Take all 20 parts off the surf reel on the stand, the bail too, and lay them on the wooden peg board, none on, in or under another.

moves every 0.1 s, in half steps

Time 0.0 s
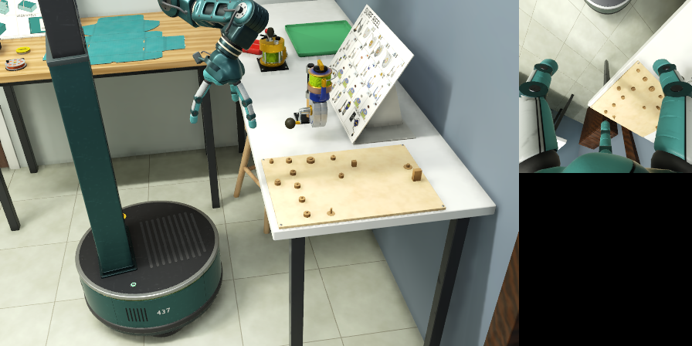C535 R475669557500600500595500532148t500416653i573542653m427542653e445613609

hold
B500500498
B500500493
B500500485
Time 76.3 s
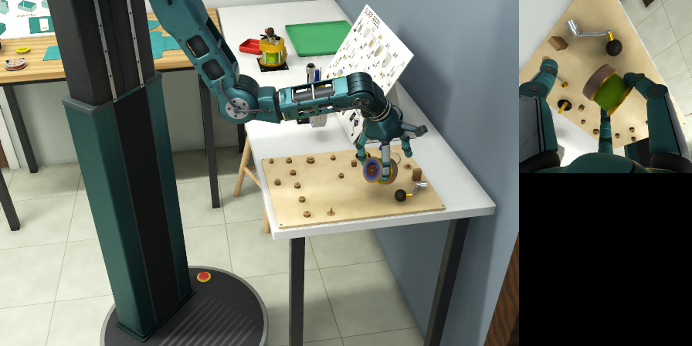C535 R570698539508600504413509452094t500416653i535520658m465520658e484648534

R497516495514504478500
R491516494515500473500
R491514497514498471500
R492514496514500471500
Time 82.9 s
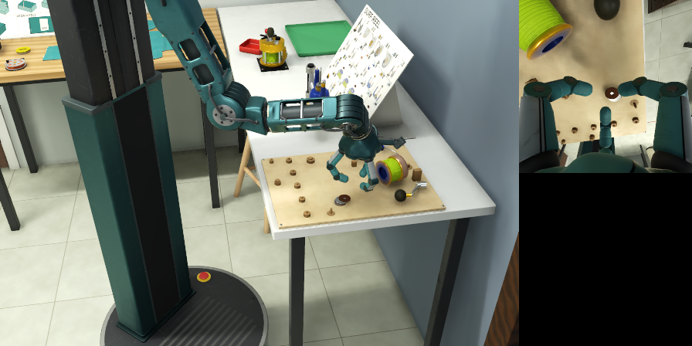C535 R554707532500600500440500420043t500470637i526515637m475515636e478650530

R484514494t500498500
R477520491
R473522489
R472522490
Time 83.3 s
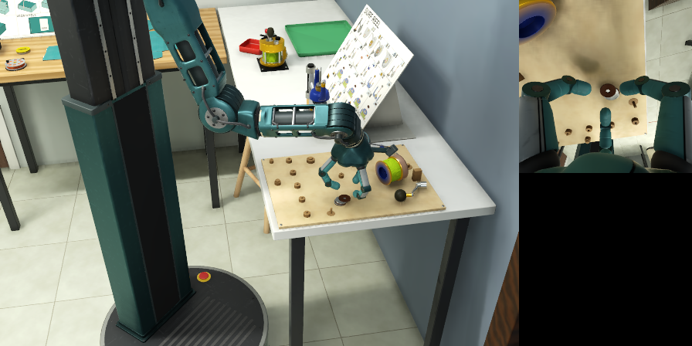C535 R549711530500600500440500420046t500468636i527516637m473516637e474651530

R476524492
R484524494
R489524495
R496522498
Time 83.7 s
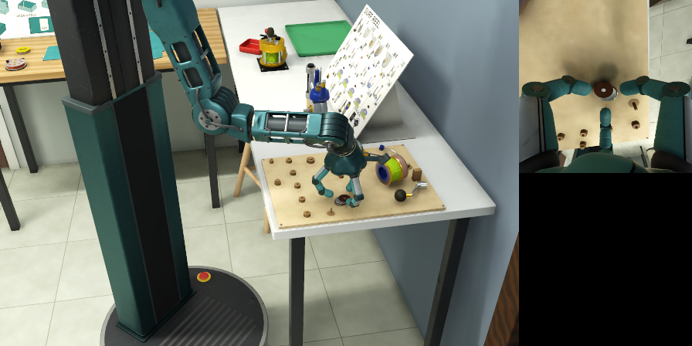C535 R545716529500600500440500420046t500468636i527516637m473516637e471653530

R500520500
R500514500
R500510500
R500506500
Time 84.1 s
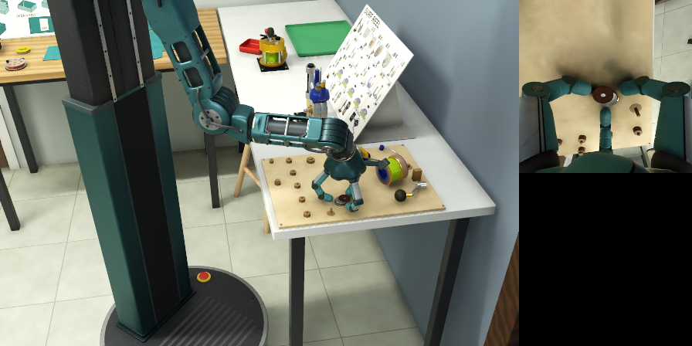C535 R545719529500600500440500420046t500468636i527516636m473516637e471653530

hold
hold
R500502500t500504500i495497500m505497500
R500500500t500510500i490494500m510494500
Rt500510500i490494500m510494500
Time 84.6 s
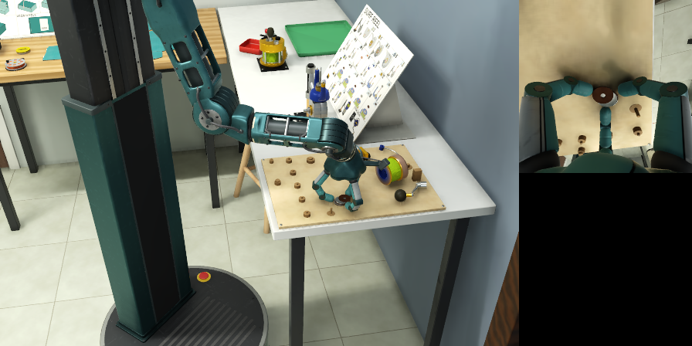C535 R545719529500600500440500420037t500473636i523513636m477513636e471653530

Rt500511500i491495500m510494500
Rt500502500i499500500m500500499
Rt500497498i497498497m503499497
Rt500499497i493496495m505497495
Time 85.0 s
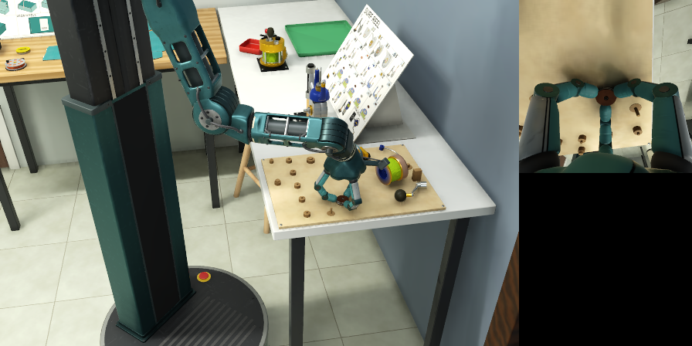C535 R545719529500600500440500420027t500479637i519511637m481511637e471653530

Rt500502497i492495495m507496496
Ri494496496m505497497
Rt500506498i493496497m506496498
hold
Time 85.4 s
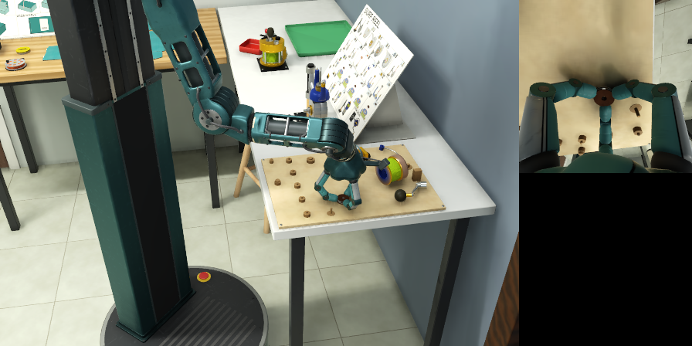C535 R545719529500600500440500420025t500477635i517510635m483510635e471653530

R500496500
R502490499m506496497
R507486493
R515488480
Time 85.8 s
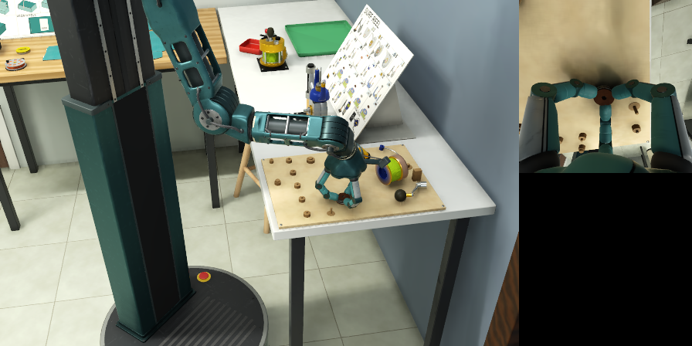C535 R546717529500600500440500420024t500478636i517510636m484509636e472652530

R519494475
R521498474
R520500477i494495496
R517500479i494495495m505496496
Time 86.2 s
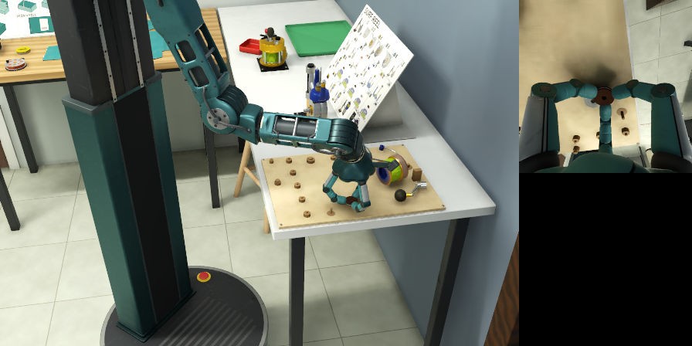C535 R550716523500600500440500420024t500478636i517510636m484509636e477650527

R513504484i494495495m505496496
R508510490i494495496m505496497
R504512492i494495496m505496497
R501512497i495495496m505496497
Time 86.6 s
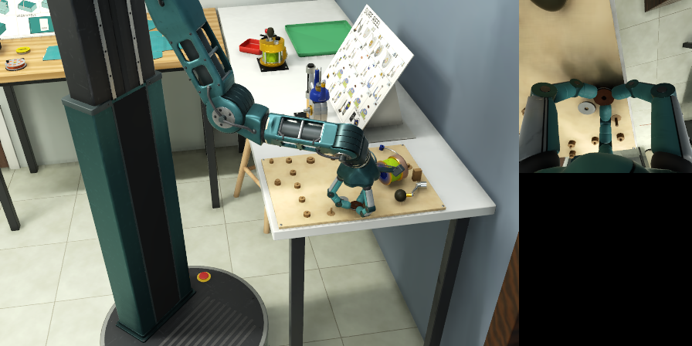C535 R552718521500600500440500420023t500478636i516510636m484509636e480649526

R500508500i495495496m505496497
Ri495495496m505496497
Rt500503498i496496497m502497498
Rt500501499i498497499m500498500
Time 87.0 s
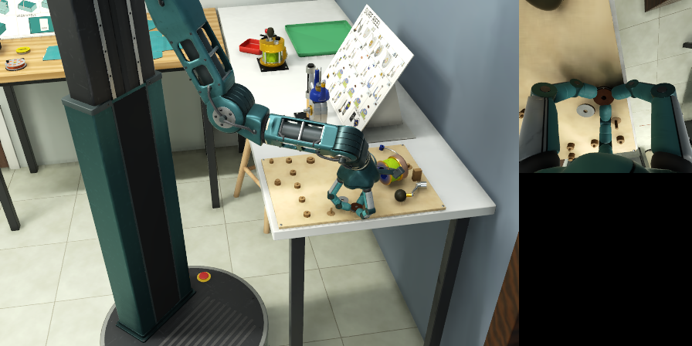C535 R552719520500600500440500420023t500478636i516510636m484509635e480649526

Ri498497499m500498500
Ri499498499m500499500
Rt500501500i500500499
Rt500500499m500500499
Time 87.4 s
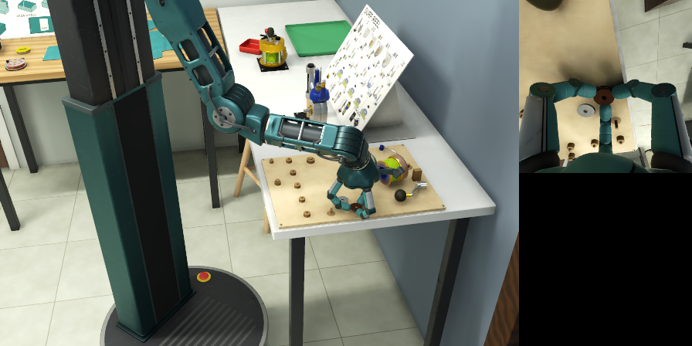C535 R552719520500600500440500420026t500476636i517510636m483510636e480649526

Rt500499499i501501499m499500499
Rt500498500i501501500m498501500
Ri502501500m498501500
Rt500499500
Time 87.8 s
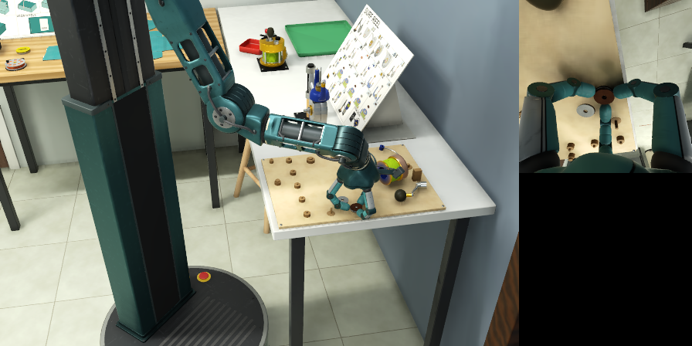C535 R552719520500600500440500420030t500474636i519511636m481511636e480649526

Rt500499500
hold
Rt500501500
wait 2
Rt500504501i498499501m502499501
Rt500505501i496498501m504498501
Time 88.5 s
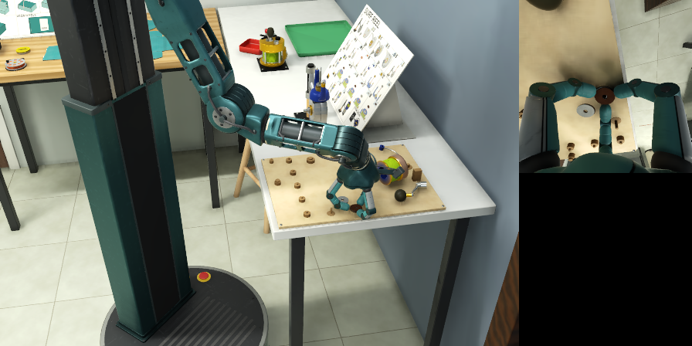C535 R552719520500600500440500420028t500477636i519511636m481511636e480649526

Rt500505500
Rt500500499i499500500m501500500
Rt500501498i497498497m503498497
Rt500502498i495497496m504498496
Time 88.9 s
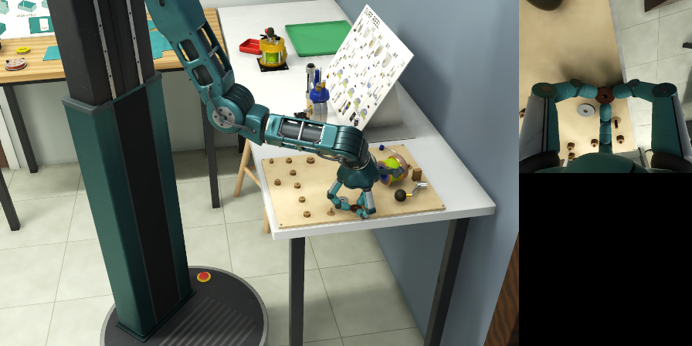C535 R552719520500600500440500420025t500478636i518510636m483510636e480649526

Rt500504498i495497497m504497497
Rt500503499i496498498
Rt500504499
Ri495497498m505497498
Rt500505498i494496497m506497497
hold
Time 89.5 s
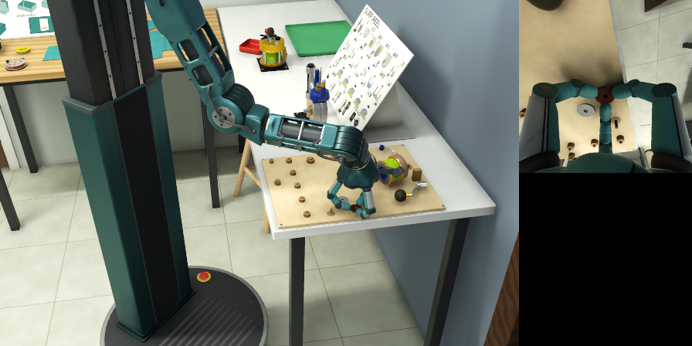C535 R552719520500600500440500420024t500478636i517510636m483510636e480649526

R500496500t500506497i493495496m507496496
R501490502
R511486505500506500500t500503498i495497497m503498499
R520488511500512500500
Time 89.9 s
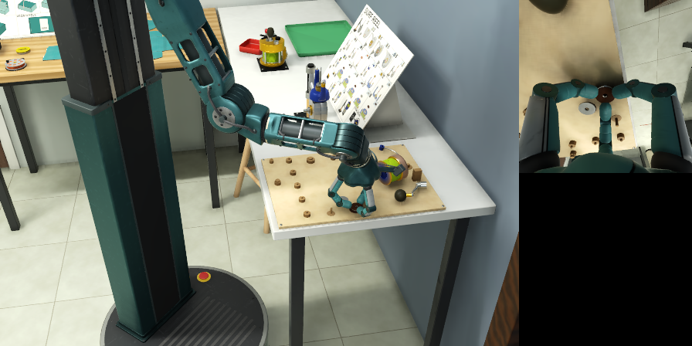C535 R553717521500600500439500421023t500479636i517510636m484509635e480649526

R526492516500514500500
R527498518500514500500
R527500515500514500500
R522502514499512498500
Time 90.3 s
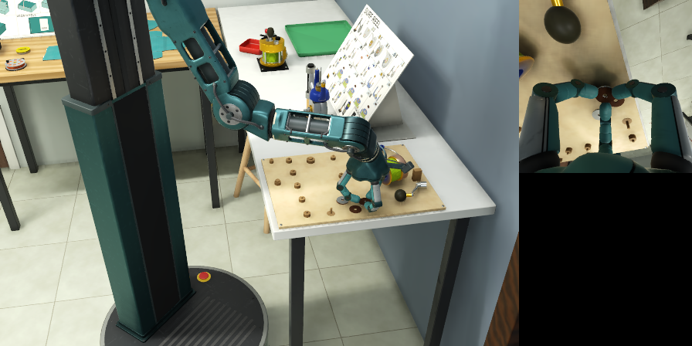C535 R559716524500600500431500428023t500479636i517510636m484509636e483647527

R516506509499510498500
R511510505500506500500i496497497m502499499
R505510504
R501510502
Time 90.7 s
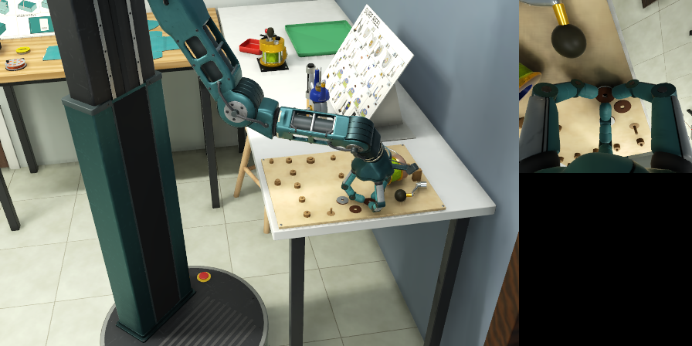C535 R561718526500600500427500431023t500479636i517510636m484509636e485647528

R500508500
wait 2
Ri497497497m501499499
Rt500501499i499499499m501499500
Rt500499500i501500500m499500500
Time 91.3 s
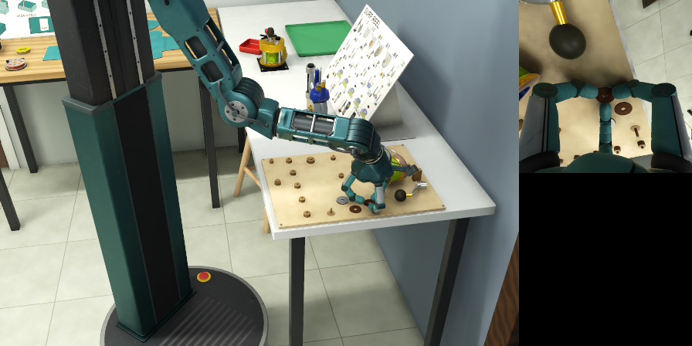C535 R561719526500600500427500431023t500479636i517510636m484509635e486646528

hold
Rt500498500i502501500m498501500
Rt500497500i502501500m497502500
Rt500496500i503502500m497502500
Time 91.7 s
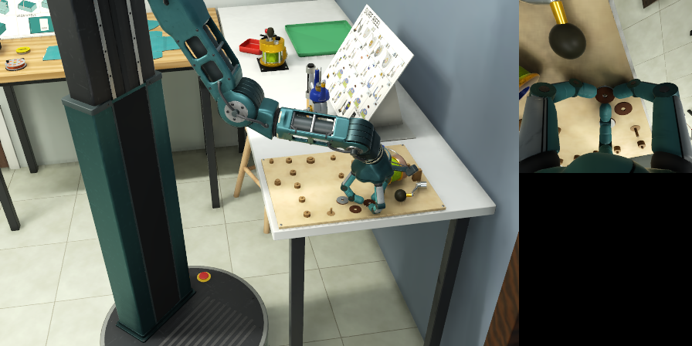C535 R561719526500600500428500431027t500477636i519511636m483510635e486646528

Ri503502500
hold
Ri502501500
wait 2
Rt500502501m500500501
Rt500506501i496498501m503498501
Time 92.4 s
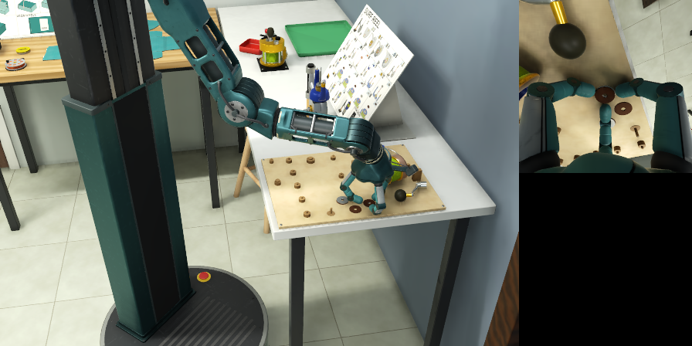C535 R561719526500600500428500431032t500475636i522513636m481511636e486646528

hold
R500500500t500505500m504498500
Rt500504500i495497500m504498500
Rt500500498i497498498m502499498
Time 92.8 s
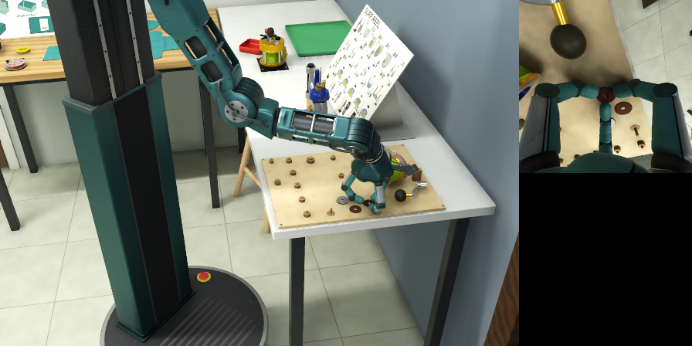C535 R561719526500600500428500431024t500480637i519511638m483510637e486646528

Rt500502497i495497496m504497496
Rm504498497
Rt500502499i496498497
Rt500503499
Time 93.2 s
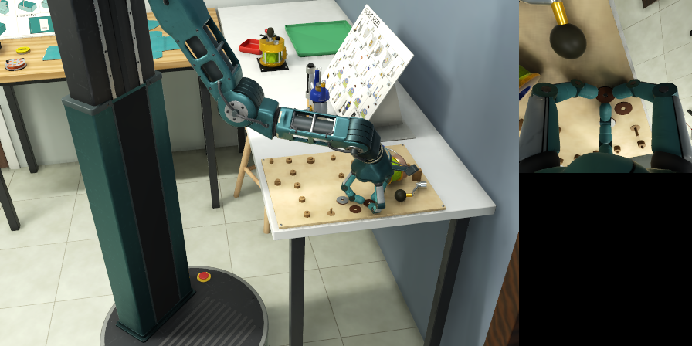C535 R561719526500600500428500431024t500479636i518510636m483510636e486646528

Ri495497497m505497497
Rt500504498m506496497
R500498500i494496496m506496496
R498490501t500505497i493496496m507496496
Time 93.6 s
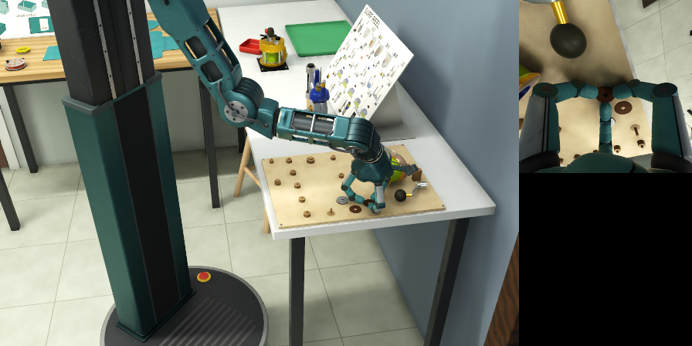C535 R561718526500600500428500431024t500479636i518510636m484509636e485647528

R495486506
R485488517t500503499i496497498m503498498
R477492527
R476496529
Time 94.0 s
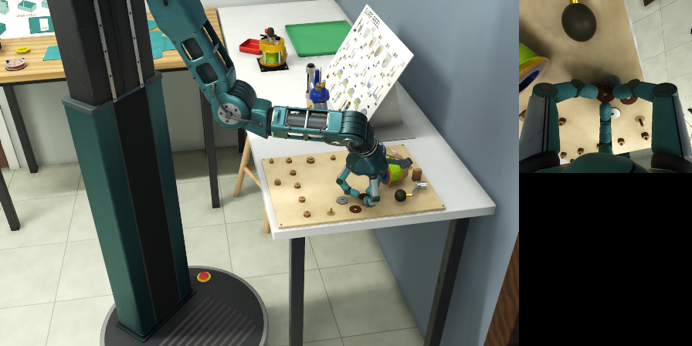C535 R558716530500600500428500431023t500479636i518510636m484509636e481649530

R476500529
R478502525
R484504518
R487508513
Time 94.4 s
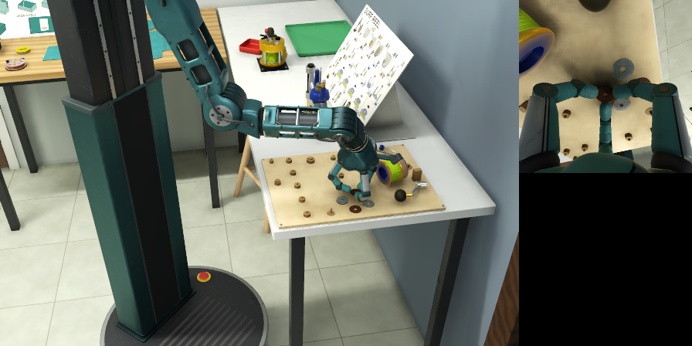C535 R554717534500600500428500431023t500479636i518510636m484509636e476651532

R492512510
R496512505
R500510500
hold
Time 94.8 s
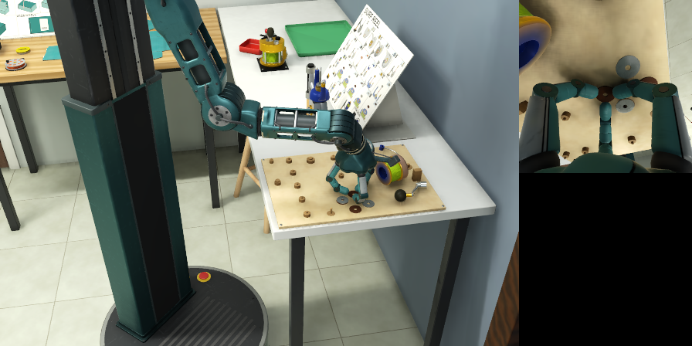C535 R553719536500600500428500431023t500479636i518510636m484509636e475651532

hold
R500500500i496496498m503497498
Ri496496498m503497498
Rt500502499i498498499m502498499
R500498500t500501500i500500499m500499500
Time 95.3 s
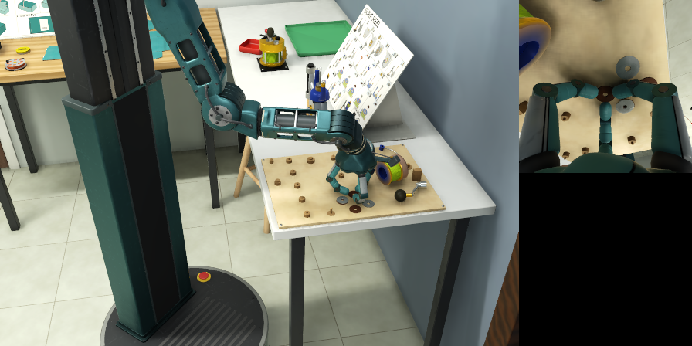C535 R553719536500600500428500431023t500479636i518510636m484509636e475651532

Rt500499500i501500500m499500500
Rt500498500i502501500m498501500
R500496500t500497500i502501500m497501500
R500484500t500495500i505503500m494504500
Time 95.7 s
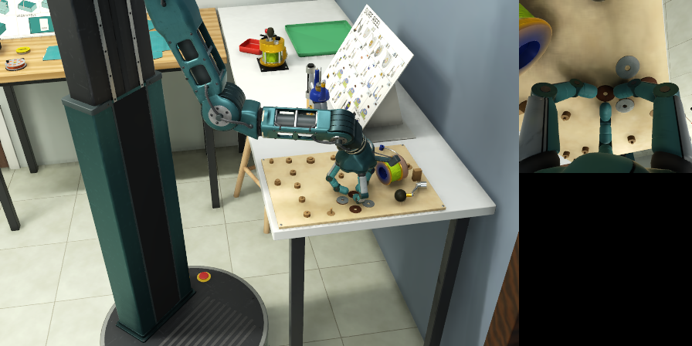C535 R553718536500600500428500431027t500477636i519511636m483510636e475651532

R497478499500494500500t500493500i506504500m492505500
R494478495500480500500
R489484491500464500500
R487492487500454500500
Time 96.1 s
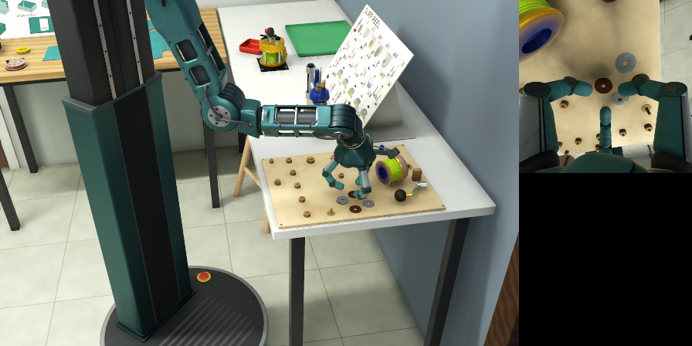C535 R551714535500600500438500421042t500470636i525515636m475514636e475651532

R485498486500450500500
R487500487500450500500
R488498489501454502500
R486498490501458502500
